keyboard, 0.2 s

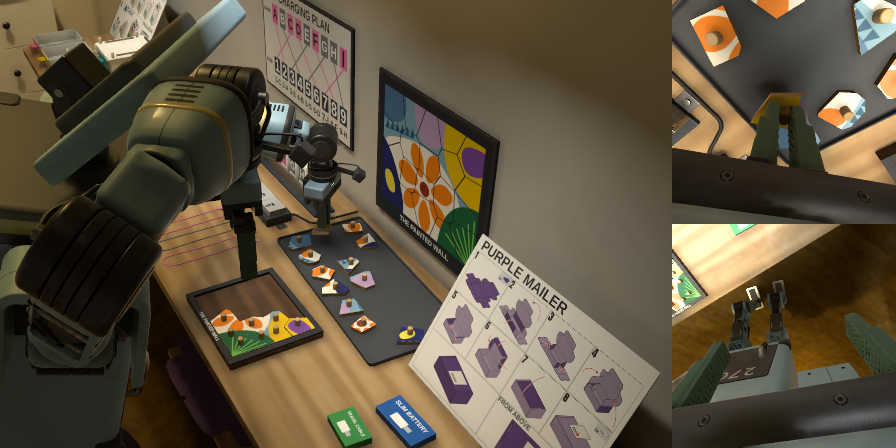R -124 579 849, 0 100 0, 22 0 -97, 110. L -33 1005 1565, 0 100 1, -38 1 -92, 11. Base. Camera 1873, 0 54 84, 100 0 0

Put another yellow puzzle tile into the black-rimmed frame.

L> a10 s38 e18 x3
